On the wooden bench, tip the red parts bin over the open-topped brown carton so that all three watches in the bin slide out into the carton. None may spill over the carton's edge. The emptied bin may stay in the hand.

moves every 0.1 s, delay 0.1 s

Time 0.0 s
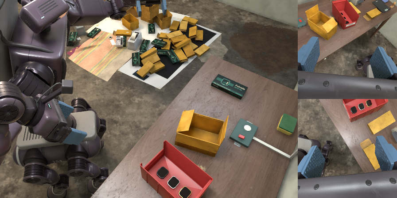C550 R449633338556580521550488414094e370652289 L503635474513539409401495484094e455679560

hold
R506505497501502500500
R515512492503505499500
R525522488506509498500
R532531484507512497460
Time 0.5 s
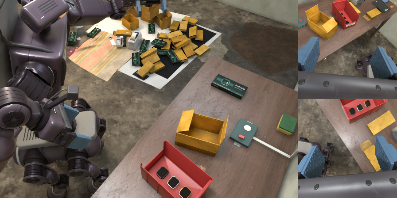C550 R454637336558579521546490412094e370653290 L503635474513539409401495484094e455679560

R536537484508514497460
R536539486509515497460
R534541489509516497460
R533543491508517497500
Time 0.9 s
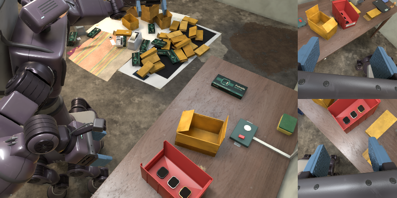C550 R469653329565574518526501404064e369659291 L503635474513539409401496483094e455679560

R532544494508517497500
R531545498508517498500
R531545503507517499500e521510495
R531544507506518500500e531510494
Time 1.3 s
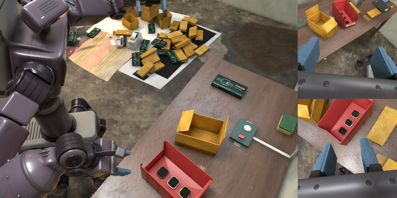C550 R483672327571570510502513401046e373664290 L503635474514539409401496483094e455679560

R532543511505518501500e540513493
R533541514505518502500e549513494 Le501501500
R532535518504518504500
R530528520502516505500e562495495
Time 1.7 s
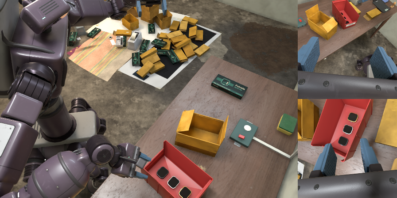C550 R499691333569572495472521406046e396670287 L503635474514539409401496483094e455679560

R528523520501514506500e563489498
R526517519500512506500e560491503
R524513519500511506500e556496507
R523510518500510506500e553496510
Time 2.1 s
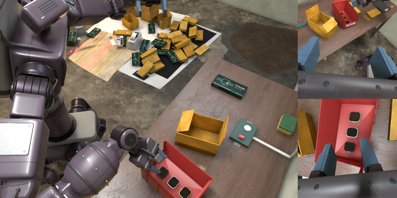C550 R509699341562577485455519413046e416667287 L503636474513539409401495483094e455679560

R522508517499509507500e549503513
R522505517499509508500e545513517
R522504518499508508500e542519521
R523504518499508507500e542520525
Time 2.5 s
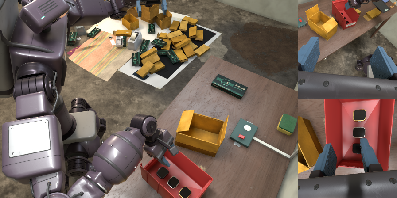C550 R519702348550583476441512420046e438669292 L503635474513539409401496483094e455679560

R525504518499509508500
R524505515499508508500e537511524
R518506509499506506500e526498516
R509505503e513494507
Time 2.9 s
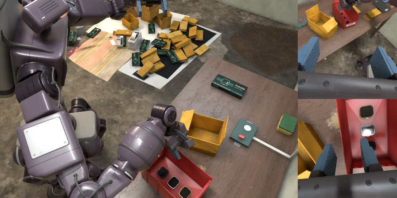C550 R530704355537588469431503427046e456676303 L504636474513539409401495484094e455679560

R503502501500501501500e504497502
hold
hold
hold
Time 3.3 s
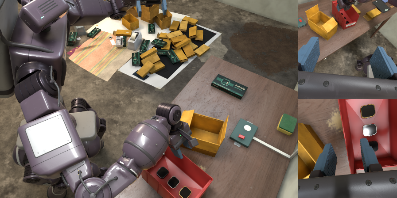C550 R531705356534588468430502429046e459675305 L503636474513539409401495483094e455679560

hold
R505513495498500500500
R510526491497500501500
R512535488497500501500
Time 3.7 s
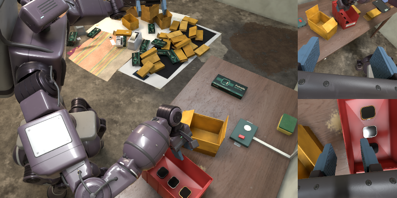C550 R533711354534588466430500429046e459677305 L503635474513539409401495484094e455679560

R512534488498500500478
R509527490499500500500
R506516493
R503508497
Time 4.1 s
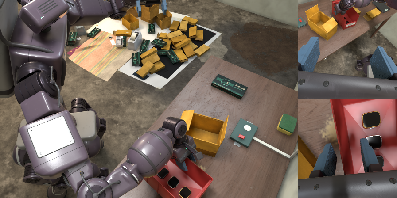C550 R537722350533587464430498429039e458680306 L503635474513539409401496484094e455679560

hold
hold
R500500500499500500476
hold
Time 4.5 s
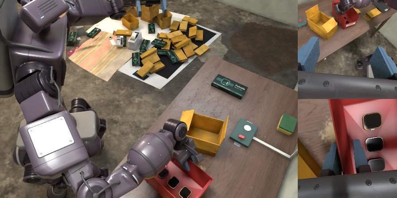C550 R538723349533587464430498429010e458681307 L503635474513539409401496484094e455679560

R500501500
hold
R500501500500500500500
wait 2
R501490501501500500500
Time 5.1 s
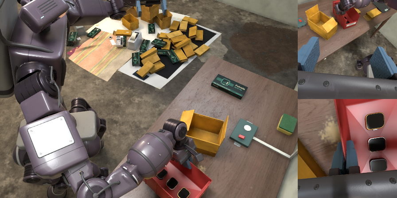C550 R538723349534587464430498429003e458681307 L503635474513539409401496484094e455679560

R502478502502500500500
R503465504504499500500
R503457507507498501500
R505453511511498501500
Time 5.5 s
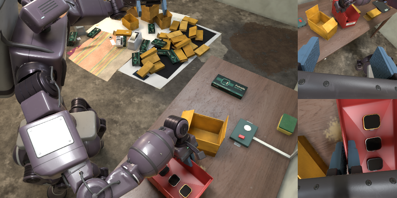C550 R538715350534588468430501429010e459678305 L503635474513539409401496484094e455679560

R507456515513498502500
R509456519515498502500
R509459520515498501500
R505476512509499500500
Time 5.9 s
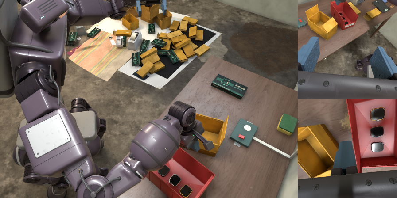C550 R541695356533593486432514428000e463672306 L503635474513539409401496484094e455679560

hold
hold
R497507498499500500540
R494514496496500500540
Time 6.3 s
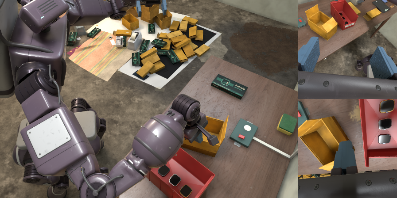C550 R542689359534594494433519428000e464672307 L503635474513539409401495484094e455679560

R493521494493500500540
R494526493489501499540
R496529492486501499531
R498531492485501499500
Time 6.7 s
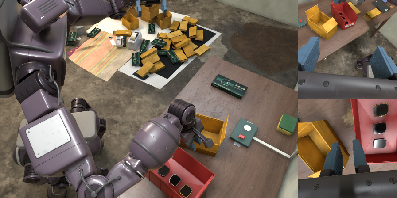C550 R539699357534592482432510427036e462673306 L503635474513539409401496484094e455679560

R501533492487500500500
R503535491490500500500
R505535491
R506534491498500500478
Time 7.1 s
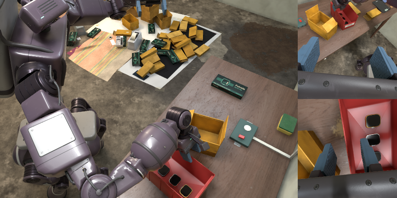C550 R540711353534588467432499427046e462677308 L503635474513539409401496484094e455679560

R506525493
R504515495
R502507498
hold
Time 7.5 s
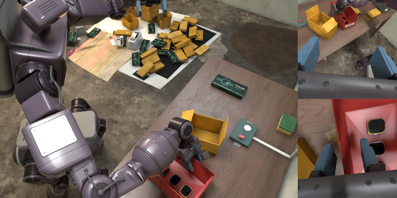C550 R543722350534587465432497427046e461681309 L503635474513539409401496484094e455679560

hold
R500501500500500499476
hold
hold
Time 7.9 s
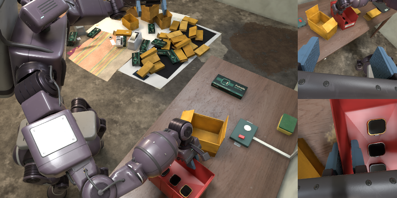C550 R543723350534588466432498426011e461681309 L503635474513539409401496484094e455679560

hold
hold
hold
R501493500500500500500
R501484501501500500500
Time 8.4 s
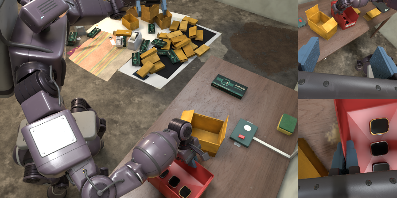C550 R542723350535588466432499427003e461681309 L503635474513539409401496484094e455679560

R501472502503500501500
R500464504505499502500
R501459507508499502500
R503455510511498501500
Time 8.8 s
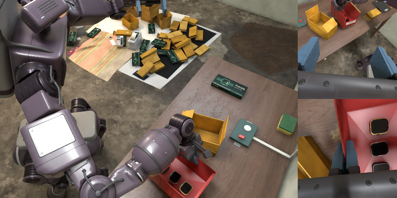C550 R543711352534590473433503426003e462675307 L503635474513539409401496484094e455679560

R505452514514498501500
R506450517516498502500
R508452521517498502500
R510455525517498502500
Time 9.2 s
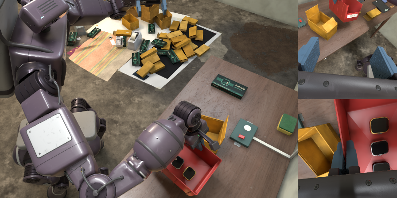C550 R545693357533594492434517427003e464671307 L503635474513539409401496484094e455679560

R512458529517498503500
R513461532518498503500
R515465536518499502500
R517468540517499502500
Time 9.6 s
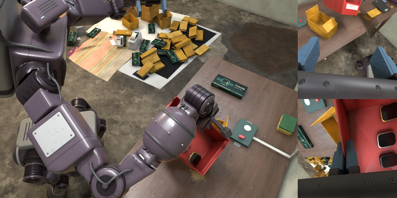C550 R550673371530593522436536433003e476670316 L503635474513539409401496484094e455679560

R518472544517499502500
R518475546517499502500
R518479548517499501500
R517481548516499501500e520506536
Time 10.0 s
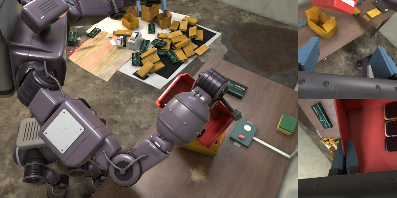C550 R557663387528586543435549442003e484670327 L503635474513539409401496484094e455679560

R513485541514499501500
R509489531511499500500
R504494516507499500500
hold
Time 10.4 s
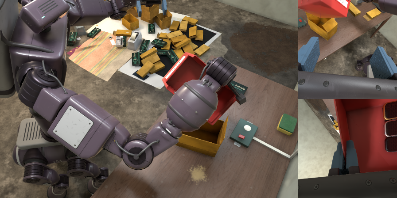C550 R564656406527574561437562453003e492672340 L503635474513539409401495484094e455679560

R500499500
hold
R499499499501500501500
R500499493506501501500
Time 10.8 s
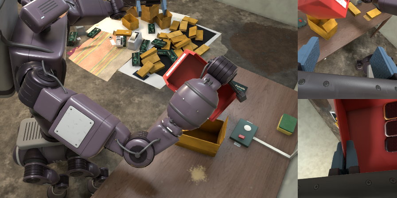C550 R564656406527574562437562453003e492672340 L503635474513539409401496483094e455679560

R501498488511501501500
R502500486515501501500
R503503488518502500500
R504507490519502500500
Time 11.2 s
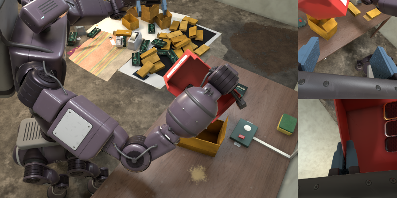C550 R565656402528562574436569466003e487680338 L503635474513539409401496484094e455679560

R505509491518501501500
R506513495518501501500
R506516498519501501500e489529513
R507518501518501501500
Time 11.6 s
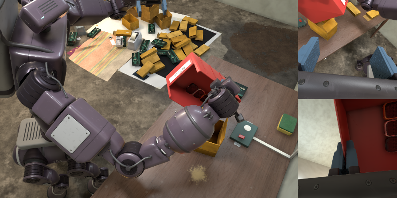C550 R567660398529542586436575485003e483688338 L503635474513539409401496484094e455679560

R507516501515501502500
R505512499512500502500
R502507496509500501500
R501504494507500501500
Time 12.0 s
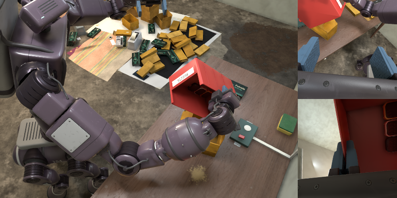C550 R570667398530521593435576503003e480698345 L503635474513539409401496484094e455679560

R500502493506500502500
R500501493507500502500
R500501493507500501500
R500502494506500501500
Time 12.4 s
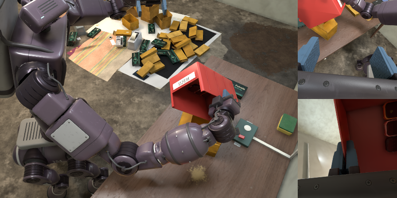C550 R570668395530514594435575509003e479700345 L503635474513539409401496484094e455679560

R500502494506500501500
R500502494506500501500
R501501493506500501500
R501501494506500501500
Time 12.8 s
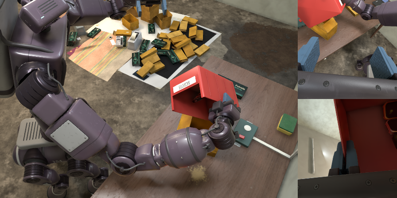C550 R570669392529507595435574515003e477702346 L503635474513539409401495484094e455679560

R500501494506500501500
R500502494506500501500
R500502494506500501500
R500502494506500501500
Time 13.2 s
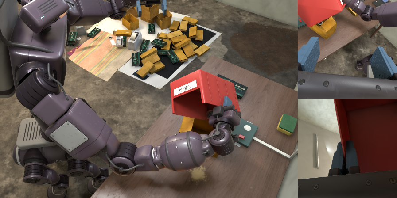C550 R570670389529499596434573520003e476703347 L503635474513539409401496484094e455679560

R500502494506501501500
R500502494506501502500
R501502493506500502500
R501502493507499501500
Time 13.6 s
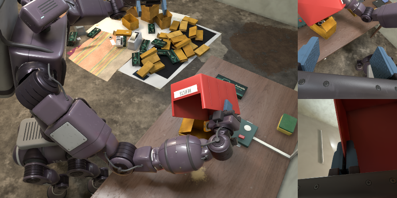C550 R571672387530492595434570527003e475705348 L503635474513539409401495484094e455679560

R500502493507500501500
R500503493508501501500
R500502493507500501500
R501501496505500501500
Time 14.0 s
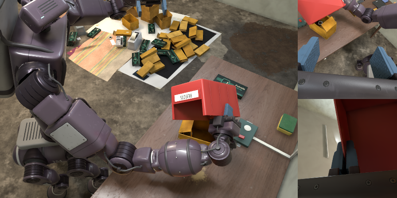C550 R571673383530482594433566534003e474707349 L503635474513539409401495484094e455679560

hold
hold
R499499500
R499498501500500500500e501500503
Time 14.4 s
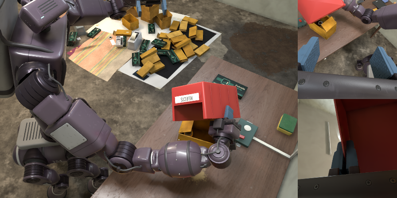C550 R571674382530480593433566535003e474707350 L503635474513539409401496484094e455679560

R499492505496500500500e503497501
R499485511492500500500
R499479516488500500500
R499475519485499500500
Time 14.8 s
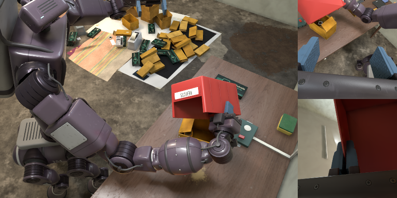C550 R571668387530491595434570527003e476704348 L503635474513539409401496484094e455679560

R498472521484499499500
R498471522483500499500
R498470520483500500500
R497467517484500500500e517471494
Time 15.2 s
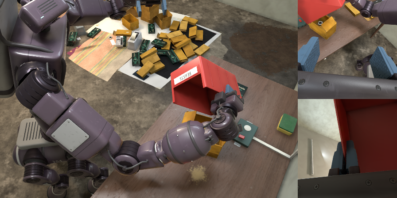C550 R570658395530514594435575510003e480697344 L503635474513539409401495484094e455679560

R495468509487500499500
R494472501490500499500
R496483497
hold
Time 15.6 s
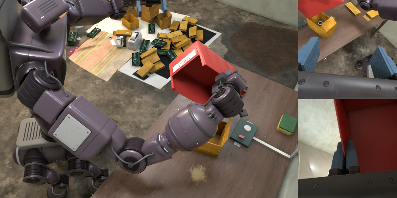C550 R568645398530531590436577495003e487683340 L503635474513539409401496484094e455679560

hold
R500499500500500501500
R499498500
hold
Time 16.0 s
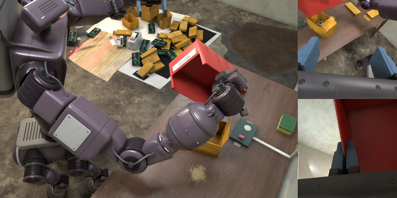C550 R568645398530532590436576494003e487683340 L503635474513539409401495484094e455679560

hold
hold
hold
hold
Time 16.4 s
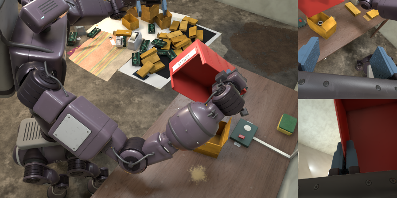C550 R568646398530532590436576494003e487683340 L503636474513539409401495484094e455679560

hold
hold
hold
hold
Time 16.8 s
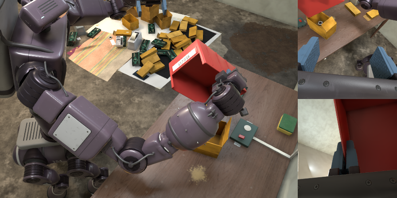C550 R568646398530532590436576494003e487683340 L503635474513539409401495484094e455679560

hold
hold
hold
hold
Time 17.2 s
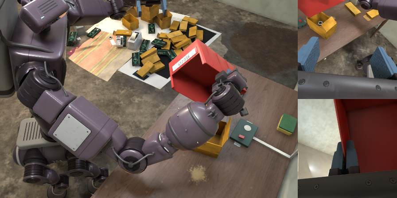C550 R568645398530532590436576494003e487683340 L503635474513539409401495484094e455679560

done
